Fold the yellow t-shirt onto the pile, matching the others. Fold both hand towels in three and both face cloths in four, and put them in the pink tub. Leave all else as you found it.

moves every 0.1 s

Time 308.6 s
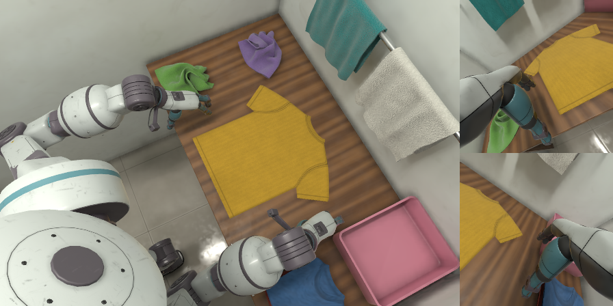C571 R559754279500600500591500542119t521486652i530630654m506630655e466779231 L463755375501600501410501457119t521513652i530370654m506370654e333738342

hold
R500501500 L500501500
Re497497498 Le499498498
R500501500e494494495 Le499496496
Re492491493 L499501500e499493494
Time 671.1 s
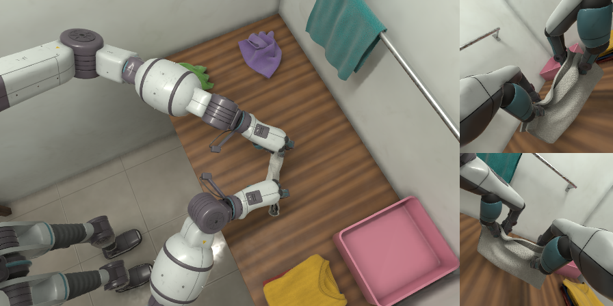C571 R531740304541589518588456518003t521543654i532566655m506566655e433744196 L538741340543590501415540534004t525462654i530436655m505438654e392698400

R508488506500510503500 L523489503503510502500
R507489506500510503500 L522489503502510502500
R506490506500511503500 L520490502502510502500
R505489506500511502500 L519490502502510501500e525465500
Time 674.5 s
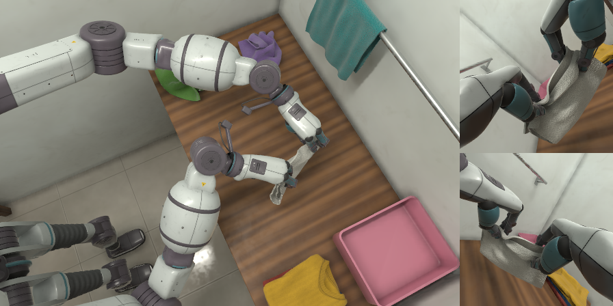C571 R536723311546589498584455470003t521543654i535565655m506567656e447739225 L560723339548585479447547570003t528461654i530436655m505439654e413685393

B504499497
B512496491
B524491482
B537486472
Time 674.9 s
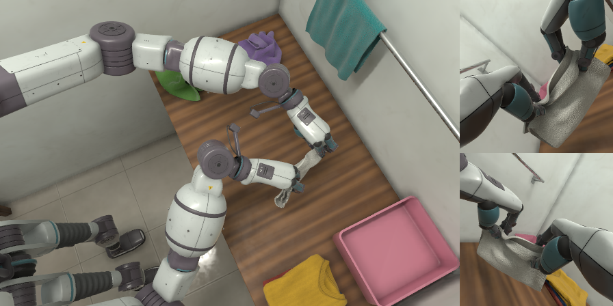C571 R543722306547588496583454467003t520543654i535565655m506567656e451739224 L568722333548585477450548572003t528461654i530436655m505439654e421685392

B547482464
B554478459
B559476456
R499499499 B561476454
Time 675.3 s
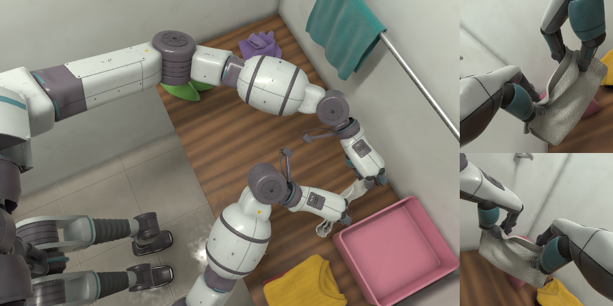C571 R574723283545589490578455457003t520543654i535565655m506567656e470739214 L602723307544585471458547578003t528460654i530435656m505439654e460685385

B559477455
B555478457
B549480462
B541484469
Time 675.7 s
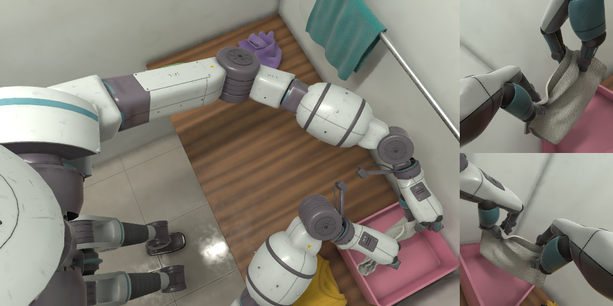C571 R600724258544589485573455448002t520543654i535565655m506567656e488739201 L631724278540585466468547582002t529460654i530435656m505439654e500685372

B531489477
L497498501500500499500 B518494486
hold
hold
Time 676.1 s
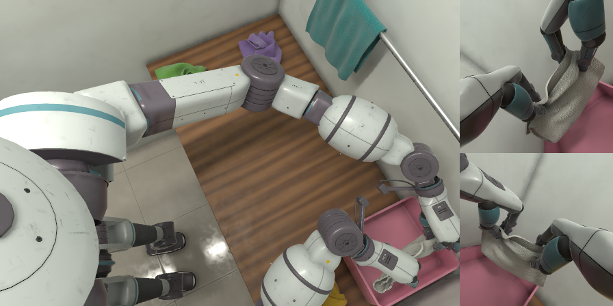C571 R608724250543589484571456445002t520543654i535565655m506567656e495739196 L639724268538586465471547583002t529460654i530435656m505439654e515684366

hold
hold
hold
hold
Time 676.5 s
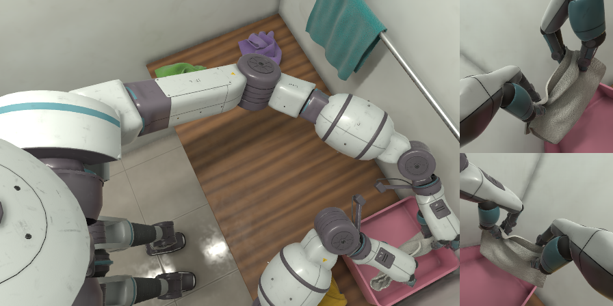C571 R606724250543589483571455446002t520543654i535565655m506567656e495739196 L637723269539585465471547583002t529460654i530435656m505439654e514685366

hold
hold
hold
hold
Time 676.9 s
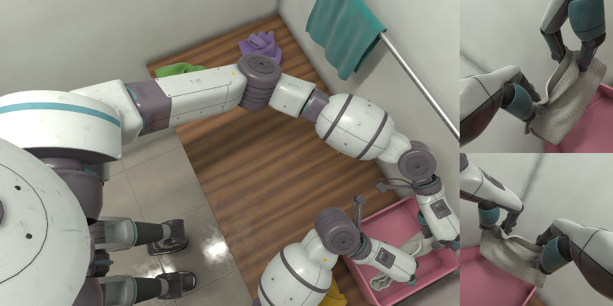C571 R606723250543589483571455446002t520543654i535565655m506567656e495739196 L637723269539585465471547583002t529460654i530435656m505439654e514685366

R501501500500500500500 L501501500500500500500
R502501499 L502501499
R505502496500500501500 L507503495501500500500
R509504493 L511506491502501500500
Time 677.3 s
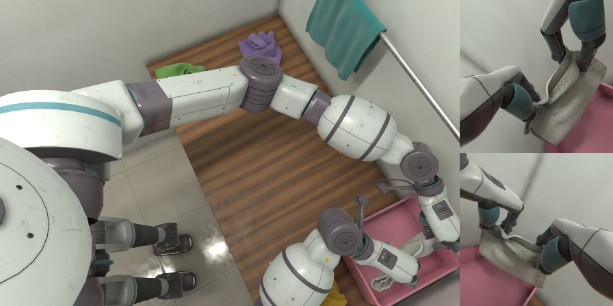C571 R607724250543589483571455445002t520543654i535565655m506567656e495738196 L638723269538586465471547583002t529460654i530435656m505439654e515685365

R511506492501500501500 L513508490503501501500
R511508492501500501500 L513509490
R510509493501500501500 L512508491502500500500
R509509493500501501500 L511509492503501500500
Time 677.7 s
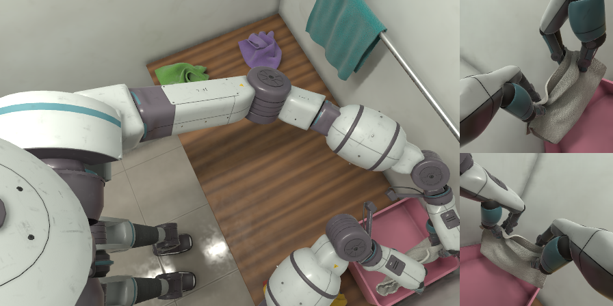C571 R612727246541590484571457444002t520543654i535565655m506567656e496738196 L644727264536587467472544585002t529460654i530435656m505440654e520684356

R509509493500501501500 L512508492503501500500
R509510493501500502500 L511510491503501501500
R508511493501500502500 L510512491
R507511493501500502500 L510511492503500500500
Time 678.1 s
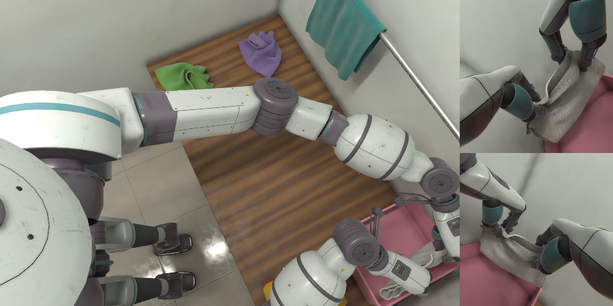C571 R616731243539591483571459443002t520543654i535565655m506567656e497737195 L648732260534589469473541587002t529460654i530435656m505440654e523684348

R506512494501501501500e500499496 L509512493503500500500
R505513494501501501500e501498493 L508512493503501500500
R505514494502501502500e505496488 L507513492502501500500
R504515494502501502500e507494485 L507515492502501501500
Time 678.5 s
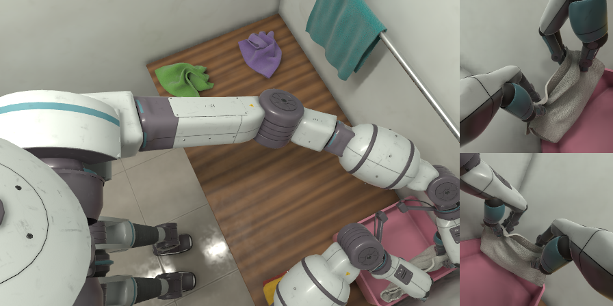C571 R618737241537592484571462440002t520543654i535565655m506567656e498736193 L651737257533590471474538589002t529460654i530435655m505440654e526684339

R504517493502501502500e504496489 L507517493503501501500
R504517494502501502500 L506516492503501500500
R502519496502501503500 L504518494503500500500
R501519498 L503519497503500500500
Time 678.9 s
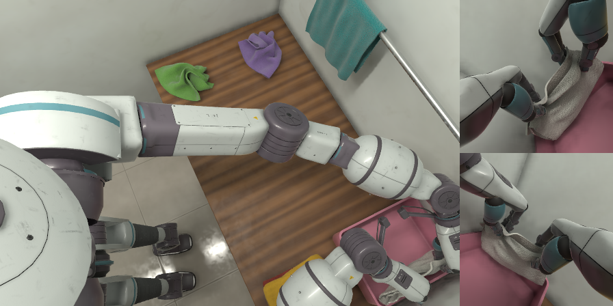C571 R620744239533593486570465438002t520543654i535565655m506567656e499736191 L653744255531591474474534590002t529460654i530435655m505440654e528684330

R499518501501499502500 L501518499503501500500
R497518503501499502500 L499518503
R495518505501499502500 L497517505502501500500
R493518508501499503500 L495517508503501501500
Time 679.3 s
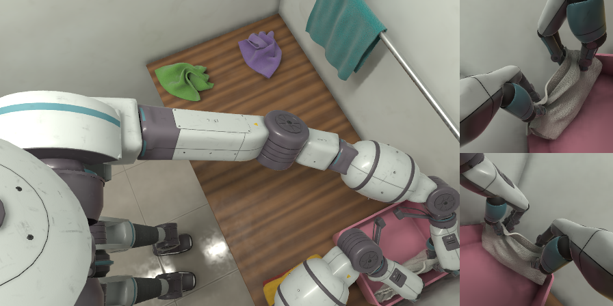C571 R619752240531594487572468438002t520543654i535565655m506567656e496737192 L652752256530592476476532592002t530460654i530436655m505440654e528685326

R493517509501499503500e497503503 L494517509503502501500e499501502
R493516509501500503500e497502503 L494517510503502500500e499502503
R494516508501500503500 L495516510503501500500e498503503
R493515510502500503500 L495514509503501501500e498503503
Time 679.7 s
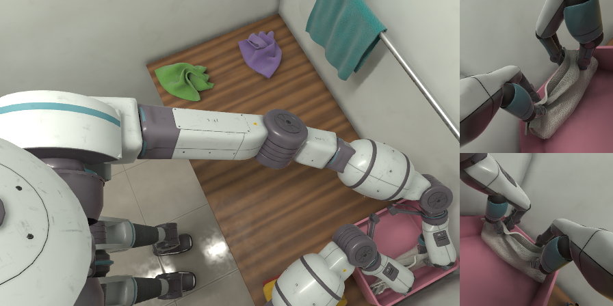C571 R617758244527595488573471438002t520543654i535565655m506567656e495738194 L649758260529593479478528593002t530460654i530436655m505440654e528686327

R493515510502500504500 L494514510504501501500e498503504
R492514510502500504500 L494515510504501501500e498504505
R493512510502500503500 L495513511504500501500e498502505
R493513510502500504500 L494513511504500501500
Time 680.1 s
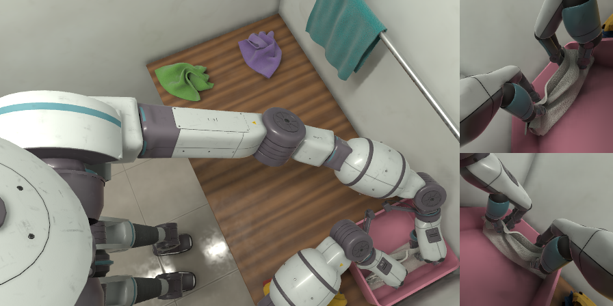C571 R614764248523597490573476436002t520543654i535565655m506567656e494739198 L646764264527595484478522595002t530460654i530436655m505440654e527688329

R493512511502499504500 L494511511504501500500
R493511511502499503500 L494511511503501501500
R493512510502499503500 L494511510503500501500
R494511510502499503500 L495510510503500501500
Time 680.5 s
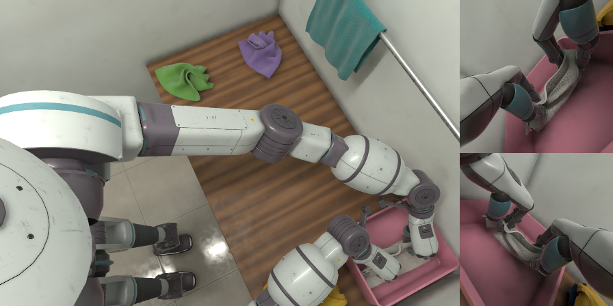C571 R612768253519598493574480436002t520543654i535565655m506567656e493740201 L644768268526596487479519596002t530460654i530436655m505440654e526689332

R493510510502499504500 L495509510503501501500
R493510510502500504500 L495510511504501501500
R493510510502500503500 L495510511504500501500
R493509511502499503500 L494509511503500501500
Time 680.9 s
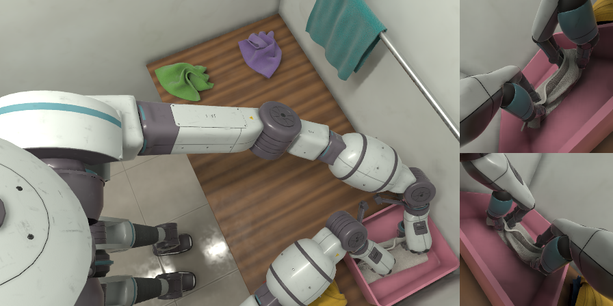C571 R609772257515599495575486436002t520543654i535565655m506567656e492741205 L641772273524597492479513597002t530460654i530436655m505440654e525690334

R493509510502499503500 L494508511503500502500
R494507509502499503500 L495507510503500501500
R496505506 L498505505
hold
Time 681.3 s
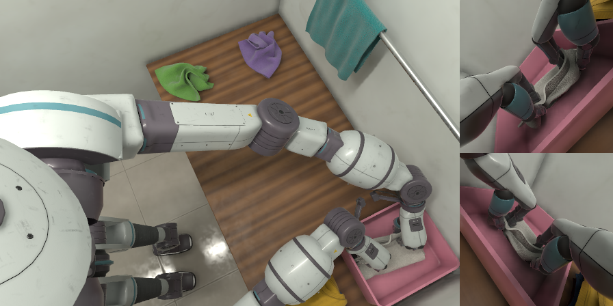C571 R607774261512599497576489436002t520543654i535565655m506567656e491741207 L640774276523597494479511597002t530461654i530436655m505441653e524690336

L500502501
hold
hold
R501501497 L501502500
R502502495 L501502499
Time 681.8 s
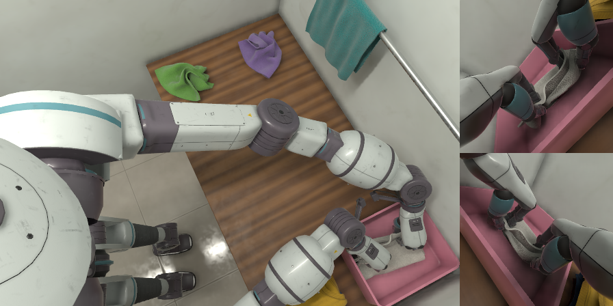C571 R607774260512599497576489436002t520543654i535565655m506567656e491741207 L640774276523597494479511597002t530461654i530436655m505441653e524690336

R503502493 L501502499
R503502493 L501502499
R503501494 L502502499
R503502494 L502502498
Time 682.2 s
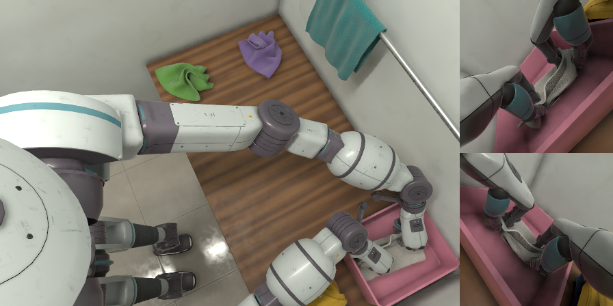C571 R609774258512599497576489436002t520543654i535565655m506567656e491741206 L640774275523597494479510597002t530461654i530436655m505441653e524690335

R503502494
R503502494e503498494 L501503498
hold
hold
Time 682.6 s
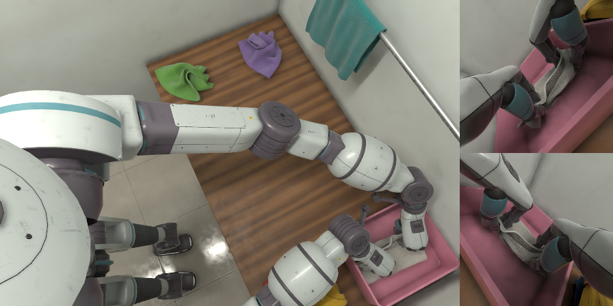C571 R610774256512599497576489436002t520543654i535565655m506567656e492740204 L640774275523597495479510597002t530461654i530436655m505441653e525690334

hold
hold
R499500501i493480491 L500501501t496463486
R498499504t504523491i494488494m500495495 L499501502t495474491i499513494m501499498
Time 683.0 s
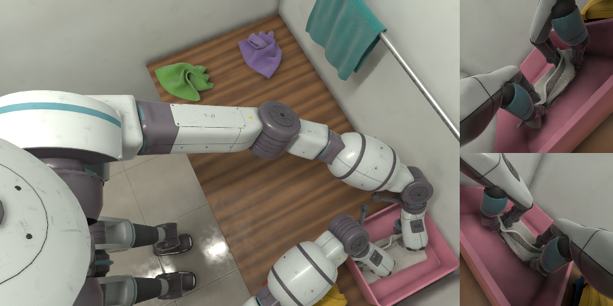C571 R609775256512599497576489436002t521543654i538564655m506567656e492740204 L640774275523597495479510597002t530460654i530436655m505441653e525690334

R498499506t502501498i494508499m500511499 L499501502t493496497i500490500m500482501
R498498506t501485500i495524501m500519499 L499501503t492512499i500478499m500478501
R498499505t502481500i498519500m500516499 L499500503t492516500i501478499m500475501
R498498505t501481501i497520499m500515500 L499499502t494517500i500480498m500482500
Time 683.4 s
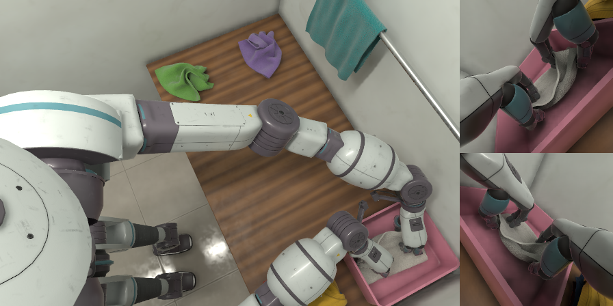C571 R608774259512599497576489436035t521529653i531585655m506585654e492741205 L640774276523597495479510597036t522471654i530414655m506415654e524690336

R498498506t500493500i498508499m500506500 L499499502t498507500i500492500m500491500
R497498506t500499500i499503500 L499499502t500501500i500499500m500498500
R497499506t500502500i501498500 L499499503t501498500m500501500
R498499505 L499499502i500502500
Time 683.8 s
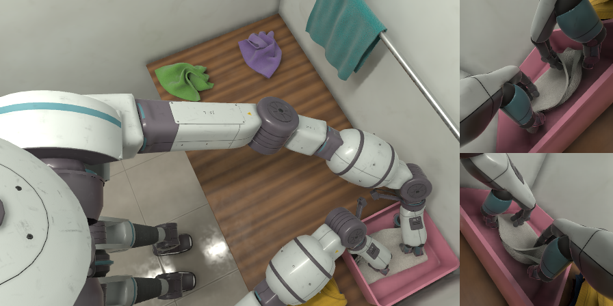C571 R607773261512599497576489436044t521526653i530590655m506590655e492741207 L640773277523597495479510597044t521474653i530410654m506410654e524690337

R499497504i500499500 L499497502
R499496503 L499496501
R499495502 L499495502e502494505
R499495502 L499495501e502494504
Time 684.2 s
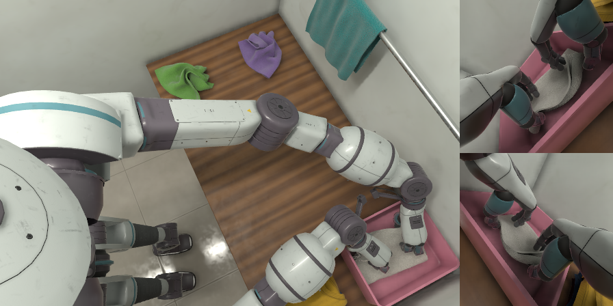C571 R607772262512599498576489436043t521526653i530589655m506590655e492740208 L639772278523597495479510597043t521473653i530411654m506410654e524689339

R499494502 L500494502e501496504
R499496503 L499496502500500501500e501499504
R499495503 L500496502
R499493503 L500493501
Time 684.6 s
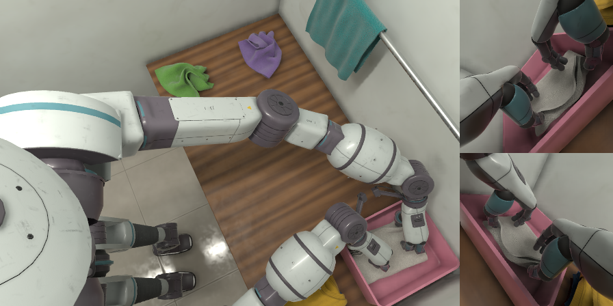C571 R606769264512599497576489436043t521526653i530589655m506590655e492740209 L639769279522597495479510597043t521473653i530411654m506410654e524688341

R499489502499500499500 L500489501499500500500
R499486501498499498500 L500486501497500499500
R498485500498498498500 L499485501496501499500
R498484500498498497500e503499494 L499485502496501499500
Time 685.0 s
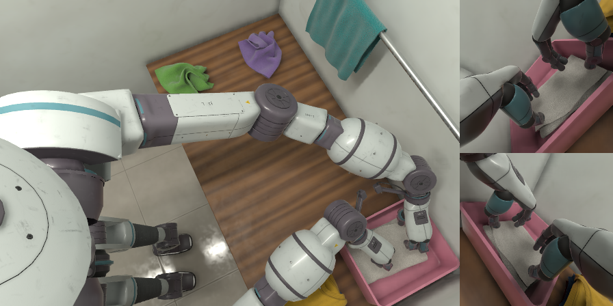C571 R606763264514599496577486438043t521526653i530589655m506590655e493740208 L639763279523597491480514597043t521473653i530411654m506410654e523687345

R498484501498498497500e504498494 L500484501497500499500
R499484501498499497500 L500484501497500500500
R499484500498499498500 L500483501496500500500
R499485500497499498500 L500485501496500499500
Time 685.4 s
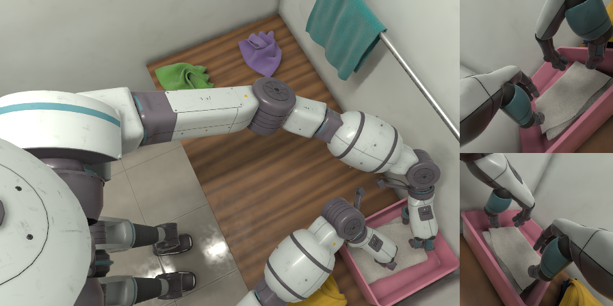C571 R606757264518598493577481439043t521526653i530589655m506590655e494739206 L639757279524596487480518596043t521473653i530411654m506410654e522686349

R499490501498499498500 L500492501
hold
hold
L500500500
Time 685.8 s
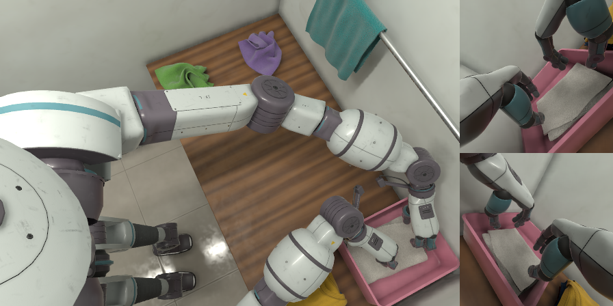C571 R605755264520598492578479440043t521527653i530589655m506590655e495739206 L639755279525596485480520596043t521473653i530411654m506410654e521686350

R500499499t500498500i500502500m500502500 L500497500499499500500t500502500i500498500m500498500
R498494498499499500500t500495500i500505500m500505500 L497485503497495501500t500506500i500494500m500494500
R497489496498499500500t500491500i500509500m500508500 L494473506495491502500t500509500i500491500m500491500e491492530
R496486495497499499500t500489500i500510500m500510500 L492467508493489501500t500511500i500489500m500490500e488489536
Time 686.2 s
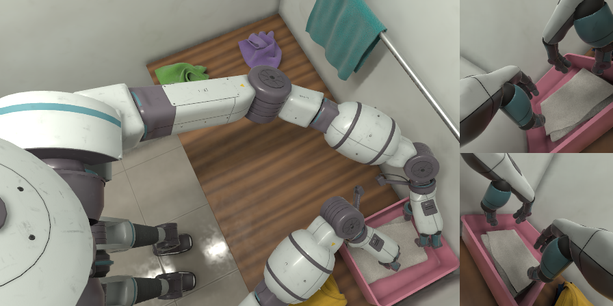C571 R605752263520597491578478442052t521522653i530594655m506594655e495739205 L638749280525595484473523594053t521478653i530405655m506405654e519684357

R495487494496499499500t500491500i500509500m500509500 L491471508493488501500t500509500i500492500m500492500
R495488493496498499500t500494500 L490477510493488501500i500495500
R496487493496499499500 L489481511493487500500
R495488492496500498500 L486484515494487499500
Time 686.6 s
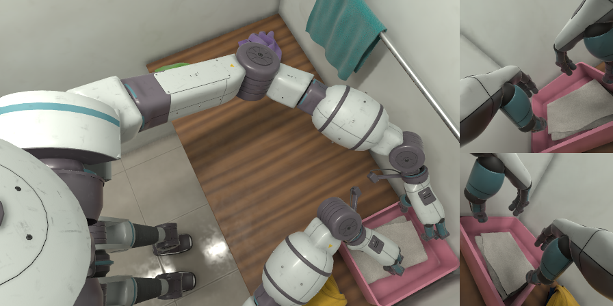C571 R603747260522596486579474444069t521513653i530603655m506603655e495738202 L634738284527594479456531584069t521487653i530397655m506397654e513681371

R494488492496500496500 L483485519494486498500
R492490491496501495500e499500487 L480486524495486497500
R491491490496501495500 L478488526495485498500
R492491490496501495500 L478488526494485498500
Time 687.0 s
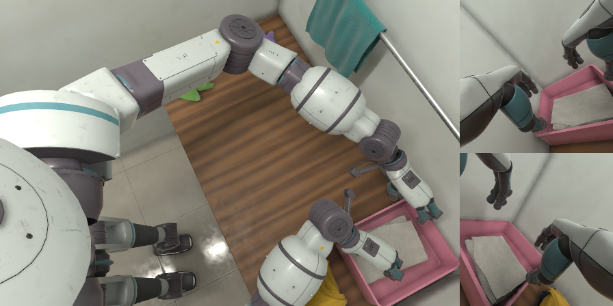C571 R600742256529594480576465445070t521513653i530603655m506603655e495739197 L627732294535591479441539571070t521487653i530397655m506397654e502675388

R493492491496501496500 L477491524493486498500
R495493492496502496500 L477492523494485498500e460527522
R496493494497502496500 L479491523494484498500
R497494494497501496500 L482491519494484496500
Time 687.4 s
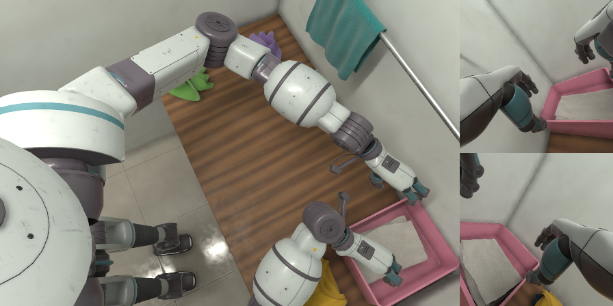C571 R598738252535590475572457446070t521513653i530603655m506603655e494739194 L616727305543588480427547550070t521487653i530397655m506397654e486683398

R499494495497500496500 L485491514494485493500
R499497497498500497500 L486493510495488490500
R500499499 L487494508495491486500
L488493507495492483500
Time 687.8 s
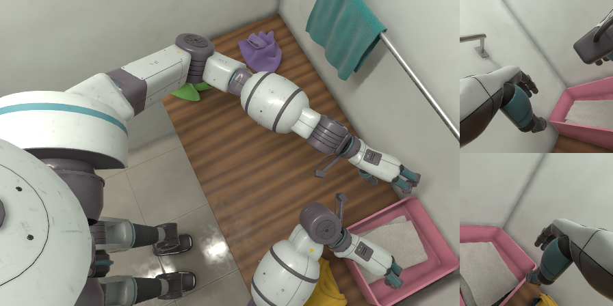C571 R598737251538588473571453447070t521513653i530603655m506603655e493739192 L611723309559578481430562535070t521487653i530397655m506397654e470702397

L488495507495493483500
L489496506496493483500
L490496505496493483500
L491498504496492484500
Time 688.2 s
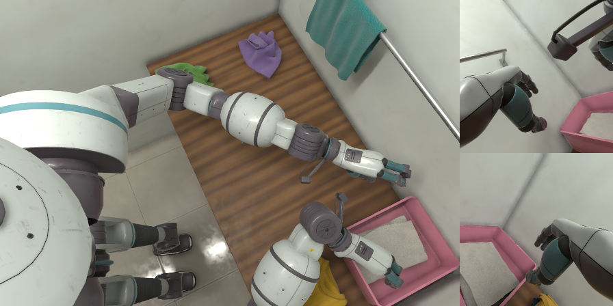C571 R598737251538588473571453447070t521513653i530603655m506603655e493739192 L607719312578561482444579524070t521487653i530397655m506397654e453724384

L491497504495492484500
L492498504495493484500
L493499504496493485500
L494500503496493485500
